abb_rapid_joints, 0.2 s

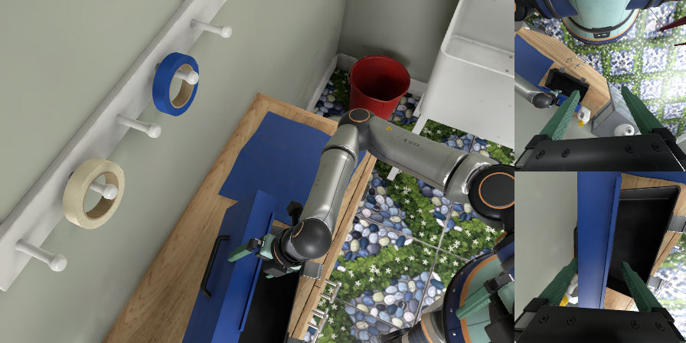R joints 59 62 -58 118 51 -96 -9, 470 -336 235, 40 -26 -88, -73 49 -47, 80. L joints 160 0 -110 64 -20 108 -117, 284 -20 615, 0 0 -100, 0 100 0, 80. Torso joints 435. Camera 568 -1 1208, -16 -48 -86, -95 33 -1
T_ROB_R: MoveAbsJ [58.9,61.7,-58.1,117.6,50.9,-96.0,-9.1], vmax, fine, tool0;
T_ROB_R: g_MoveTo 79.8;
T_ROB_L: MoveAbsJ [160.1,-0.1,-109.7,63.5,-19.7,108.3,-117.2], vmax, fine, tool0;
T_ROB_L: g_MoveTo 80.0;
Set_torso [434.5];

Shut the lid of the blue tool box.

T_ROB_R: MoveAbsJ [54.4,62.1,-62.1,127.0,39.5,-97.0,-0.2], vmax, fine, tool0;
T_ROB_L: MoveAbsJ [160.1,-0.1,-109.7,63.6,-19.7,108.3,-117.2], vmax, fine, tool0;
